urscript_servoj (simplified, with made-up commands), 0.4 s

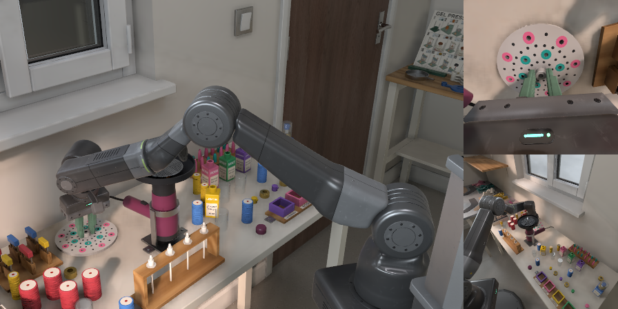R joints -64 71 40 -7 62 44, 466 627 22, 16 6 -99, -40 92 0, 19. Torso joints 424. Base. Camera -715 583 831, 85 -24 -46, -26 -96 2
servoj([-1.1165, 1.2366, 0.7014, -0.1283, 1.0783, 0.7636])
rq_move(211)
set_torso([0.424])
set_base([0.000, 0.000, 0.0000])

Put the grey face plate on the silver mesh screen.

servoj([-1.1152, 1.2121, 0.6962, -0.1260, 1.1071, 0.7581])
rq_move(255)
